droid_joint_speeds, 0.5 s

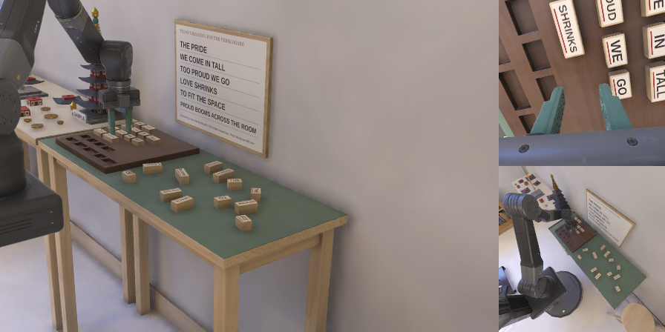R joints -38 50 82 1 47 -44, 518 275 807, -1 0 -100, 99 -14 -1, 38. Torso joints 419. Base. Camera -294 -1294 1324, 60 72 -34, 77 -63 3

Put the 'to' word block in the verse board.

[0.49, -0.18, 0.36, 0.01, -0.17, 0.37, 0.65, 0.000, 0.000, 0.000, 0.000]
